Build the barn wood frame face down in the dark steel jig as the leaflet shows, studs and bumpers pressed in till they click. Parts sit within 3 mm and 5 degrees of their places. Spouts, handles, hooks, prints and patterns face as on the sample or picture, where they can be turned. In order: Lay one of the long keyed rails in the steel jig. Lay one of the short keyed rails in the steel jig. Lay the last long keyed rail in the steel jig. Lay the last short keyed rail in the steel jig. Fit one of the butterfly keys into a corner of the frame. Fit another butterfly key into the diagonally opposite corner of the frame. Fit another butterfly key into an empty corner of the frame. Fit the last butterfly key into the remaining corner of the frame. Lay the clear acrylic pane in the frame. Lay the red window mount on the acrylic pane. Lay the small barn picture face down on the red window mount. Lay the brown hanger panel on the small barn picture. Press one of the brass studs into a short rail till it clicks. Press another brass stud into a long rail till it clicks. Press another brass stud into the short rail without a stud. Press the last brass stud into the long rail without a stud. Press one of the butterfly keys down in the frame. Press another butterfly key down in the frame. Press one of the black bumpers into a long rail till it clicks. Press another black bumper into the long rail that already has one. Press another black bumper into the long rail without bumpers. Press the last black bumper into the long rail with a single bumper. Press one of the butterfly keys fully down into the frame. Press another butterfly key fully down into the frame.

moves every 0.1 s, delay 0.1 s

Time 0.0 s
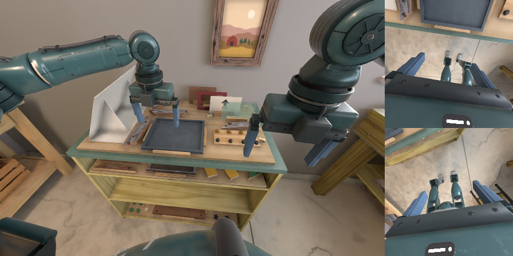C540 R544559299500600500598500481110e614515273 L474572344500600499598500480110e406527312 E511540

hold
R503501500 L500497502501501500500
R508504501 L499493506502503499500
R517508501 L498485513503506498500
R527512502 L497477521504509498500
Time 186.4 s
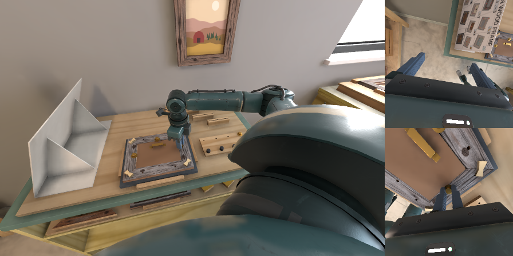C542 R487616353499600501529500596014e563559346 L356529287493594533598500519110e385513208 E455542

R501502500
hold
R499502500
R499502499
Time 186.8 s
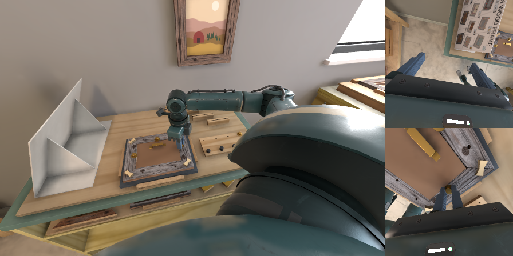C542 R487616353499600500529500596014e563559346 L356529287493594533598500519110e385513208 E455542

R499502498
hold
R500502497
R502502497
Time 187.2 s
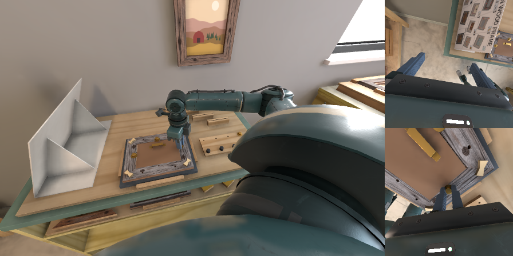C542 R487616353499600500529500596014e563559346 L356529287493594533598500519110e385513208 E455542

R502502499
R503502500
R503502501
R501502501
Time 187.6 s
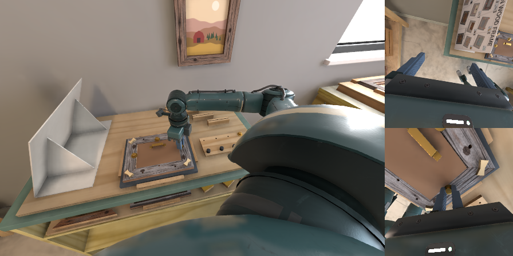C542 R487616353499600500529500596014e564559346 L356529287493594533598500519110e385513208 E455542

R500503500
R500505500
R500507500
hold
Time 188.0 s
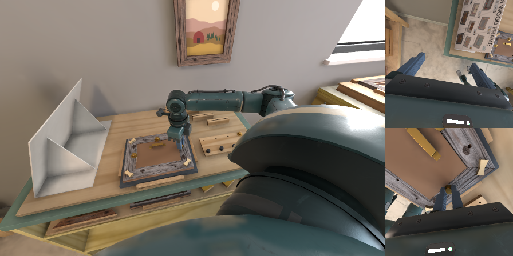C542 R487616353499600500529500596014e563559346 L356529287493594533598500519110e385513208 E455542

hold
hold
R500508500
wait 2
R500507500
R500505500
R500503500
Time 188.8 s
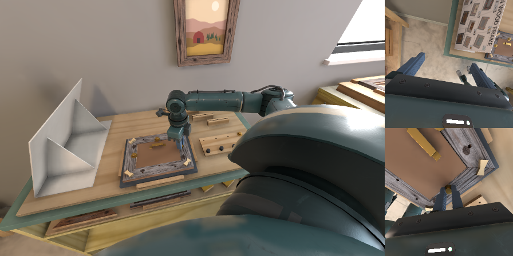C542 R487616353499600500529500596014e563559346 L356529287493594533598500519110e385513208 E455542

R501502500499500500510
hold
hold
R500501500
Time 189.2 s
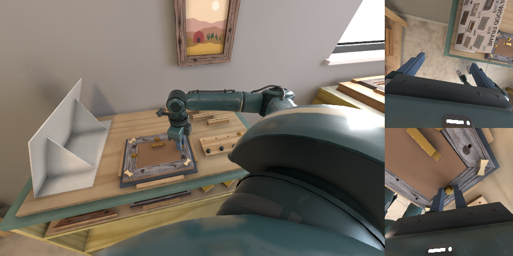C542 R487616353499600499529501596023e563559346 L356529287493594533598500519110e385513208 E455542

hold
R500498500
R500496500
R500495500 L500500500
R500496500
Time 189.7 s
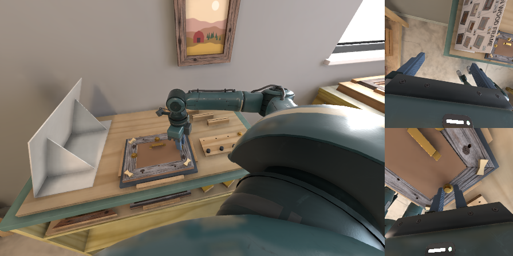C542 R488615353499600499529501596024e563559346 L356529287493594533598500519110e385513208 E455542

R500498500
hold
R500500500500500500476
hold
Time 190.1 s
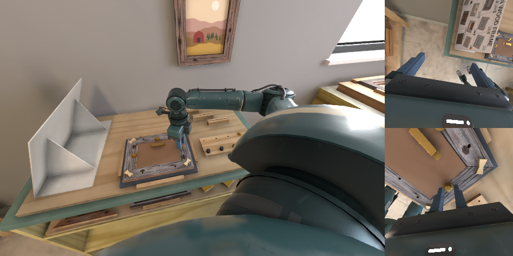C542 R488614353499600499529501596024e563558346 L356529287493594533598500519110e385513208 E455542

hold
hold
hold
hold
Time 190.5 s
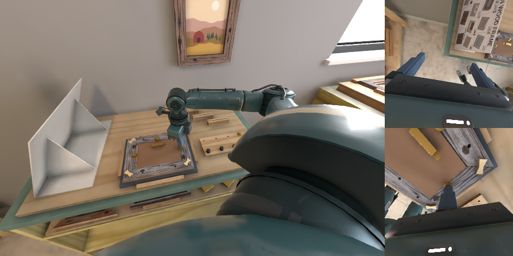C542 R488614353499600499529501596000e563558346 L356529287493594533598500519110e385513208 E455542

hold
R500503500
R501507500
R502511499
R503515499
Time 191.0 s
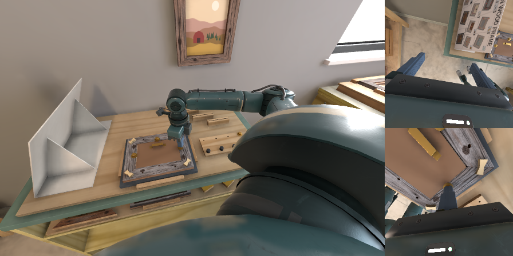C542 R487615353499600500529501596000e563559346 L356529287493594533598500519110e385513208 E455542

R503520498
R504523498
R504523498
hold
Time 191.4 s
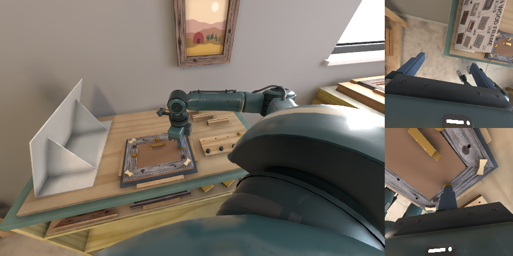C542 R487616354497600501529500596000e564559346 L356529287493594533598500519110e385513209 E455542

hold
R503519498
R502515499
R501506499
R501498500
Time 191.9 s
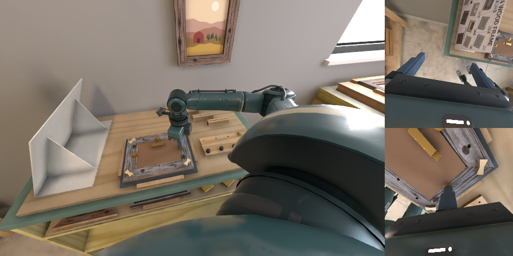C542 R487615353498600500529500596000e564559346 L356529287493594533598500519110e385513209 E455542

R500493500
R500490500
hold
hold
